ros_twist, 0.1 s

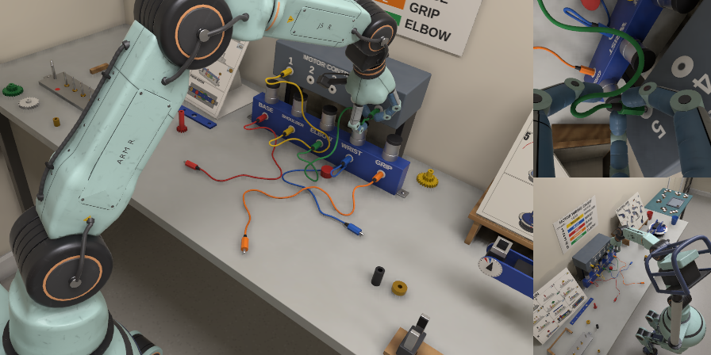R 608 -156 181, 42 -1 -91, 91 -1 42, 21, tips 0 -29 138, 12 1 137, -13 3 137. Base. Camera -253 -500 729, 63 44 -64, 62 -78 8

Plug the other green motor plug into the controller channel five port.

twist: {linear: {x: 0.031, y: 0.004, z: 0.001}, angular: {x: 0.00, y: 0.00, z: 0.00}}
gripper: {position: 0.006}
thumb: {thumb_x: 0.000, thumb_y: 0.000, thumb_z: 0.000}
index: {index_x: 0.000, index_y: 0.000, index_z: 0.000}
middle: {middle_x: 0.000, middle_y: 0.000, middle_z: 0.000}
cmd_vel: {linear: {x: 0.000, y: 0.000}, angular: {z: 0.00}}
